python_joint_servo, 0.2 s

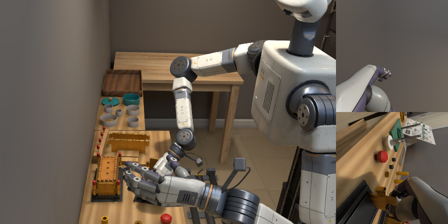R joints 65 35 -121 107 -16 -45 46, 480 -74 76, 63 -17 -76, 25 97 -1, 0, tips 16 42 124, 21 56 124, 4 57 125, -12 60 122, -28 63 109. L joints -1 24 28 123 80 -43 45, 518 317 474, 52 -85 3, -84 -52 -19, 96, tips 15 12 123, 21 -106 124, 4 -106 125, -13 -107 122, -28 -104 102. Torso joints 900. Base. Camera 575 958 953, -12 -87 -47, -99 11 6
right.servo_j([1.134, 0.615, -2.110, 1.871, -0.287, -0.782, 0.795])
right.gripper.move(0.000)
right.move_thumb(0.016, 0.042, 0.124)
right.move_index(0.021, 0.056, 0.124)
right.move_middle(0.004, 0.057, 0.125)
right.move_ring(-0.012, 0.060, 0.122)
right.move_little(-0.028, 0.063, 0.109)
left.servo_j([-0.021, 0.416, 0.496, 2.140, 1.404, -0.758, 0.780])
left.gripper.move(0.096)
left.move_thumb(0.015, 0.012, 0.123)
left.move_index(0.021, -0.106, 0.124)
left.move_middle(0.004, -0.106, 0.125)
left.move_ring(-0.013, -0.107, 0.122)
left.move_little(-0.028, -0.104, 0.102)
torso.move(0.900)
base.move(0.000, 0.000, 0.000)

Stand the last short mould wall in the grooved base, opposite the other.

right.servo_j([1.124, 0.606, -2.115, 1.851, -0.305, -0.776, 0.812])
right.move_thumb(0.017, 0.058, 0.118)
right.move_index(0.021, 0.044, 0.119)
right.move_middle(0.004, 0.056, 0.125)
right.move_ring(-0.012, 0.057, 0.121)
left.servo_j([-0.024, 0.413, 0.496, 2.138, 1.408, -0.756, 0.771])
torso.move(0.902)
